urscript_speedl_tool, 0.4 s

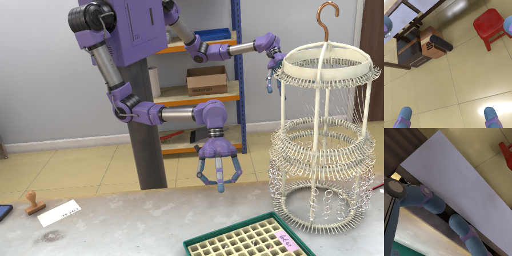R 26 727 1039, -1 89 -46, 100 0 -2, 18, tips 0 -19 159, 140 0 163, -3 19 160, -140 0 163. L 415 560 1579, 22 64 -74, -96 1 -27, 195, tips 0 110 179, 110 0 179, 0 -110 179, -110 0 179. Camera 1458, -4 42 91, 99 11 0

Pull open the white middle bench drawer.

speedl(in_tool([0.027, -0.012, -0.024, 0.00, 0.00, 0.00]), a=5) # right
rq_move(221) # right
set_thumb([0.000, -0.003, 0.001]) # right
set_index([0.014, 0.000, -0.011]) # right
set_middle([0.000, 0.000, 0.000]) # right
set_ring([-0.013, 0.000, -0.011]) # right
speedl(in_tool([0.000, 0.000, 0.000, 0.00, 0.00, 0.00]), a=5) # left
rq_move(0) # left
set_thumb([0.000, 0.000, 0.000]) # left
set_index([0.000, 0.000, 0.000]) # left
set_middle([0.000, 0.000, 0.000]) # left
set_ring([0.000, 0.000, 0.000]) # left
